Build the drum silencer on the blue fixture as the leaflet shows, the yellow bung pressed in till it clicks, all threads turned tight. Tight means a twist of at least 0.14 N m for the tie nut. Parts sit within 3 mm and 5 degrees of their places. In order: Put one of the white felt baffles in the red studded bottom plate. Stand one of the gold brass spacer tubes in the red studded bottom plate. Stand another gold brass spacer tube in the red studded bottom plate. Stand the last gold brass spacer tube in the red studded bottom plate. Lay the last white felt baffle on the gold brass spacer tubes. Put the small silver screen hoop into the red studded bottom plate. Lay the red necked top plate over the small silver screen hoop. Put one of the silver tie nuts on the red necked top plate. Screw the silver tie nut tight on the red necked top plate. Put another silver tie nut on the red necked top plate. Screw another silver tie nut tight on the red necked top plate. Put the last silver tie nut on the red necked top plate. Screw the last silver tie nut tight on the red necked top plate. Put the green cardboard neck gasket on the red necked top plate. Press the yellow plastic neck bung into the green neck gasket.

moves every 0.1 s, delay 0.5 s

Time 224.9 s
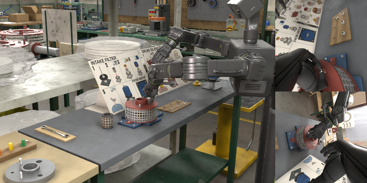C516 R526595700448584514473500404073t513497604i518582605m504581605r489582602l477582589e594572776 L516632655482598498503498400002t514470590i516449591m506463556r492466550l482467545e554570567

L499496502502453503500t502493498i496506498m500500504r500500503l500500503
L500498501501483503500t503486494i499512494m500500501r500499500l500499500
L501499500500517501500t503482490i502516491m500500497r500500498
L501499500500544500500t503483491i502512493r500500498e511495477
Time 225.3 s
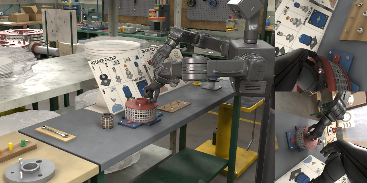C516 R526595700448584514473500404073t513497604i518582605m504581605r489582602l477582589e594572776 L517632654486598488552497415005t513473590i519447591m506463557r492466551l482467546e553570568

L501500500499561499500t502485492i501511494m500500497r500500498l501499498
L501500499500568500500t503487493i501509495m500500497r500500498
L500500499501568501500t502489494i501508496r500500498l500500498
L499499500503563501500t502492496i501507497l500500499
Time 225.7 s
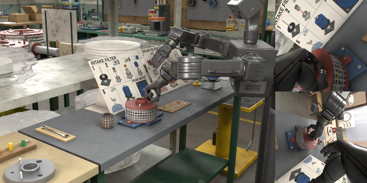C516 R526595700448584514473500404073t513497604i518582605m504581605r489582602l477582589e594572776 L516632654490598484584500446002t514471590i516450590m506464560r492466553l482467548e550571575

L499498500503532501500t501498499i501503499m500500501r500499500
L500499500503496501500t500501501i500501500r500500501l500500501
L502500500501463501500t500502501i500499500e500490502
L502500500500442500500t499503500i499498500
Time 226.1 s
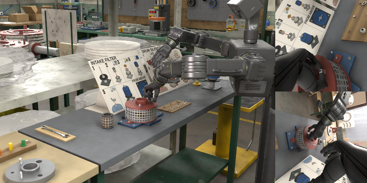C516 R526595700448584514473500404073t513497604i518582605m504581605r489582602l477582589e594572776 L517632654484598490539497408002t513470590i515448591m506464556r492466551l482465546e553569569

L502499501501432501500
L500497501502426502500
L499496501502436503500t501497499i500502499m500500505r500500504l500501504e485501532
Lt502491497i501508497m500500504r500500503l500501503e489498525
